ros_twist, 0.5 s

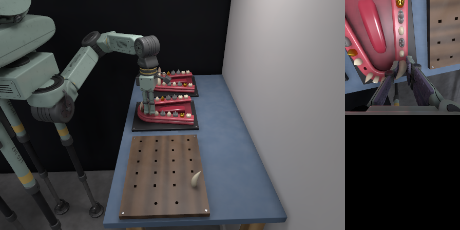R 567 113 64, 0 -10 -99, 0 -99 10, 17. Camera 770 -622 584, -12 80 -59, 99 14 -1

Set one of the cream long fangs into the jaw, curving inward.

twist: {linear: {x: 0.000, y: 0.000, z: -0.017}, angular: {x: 0.00, y: 0.00, z: 0.00}}
gripper: {position: 0.001}
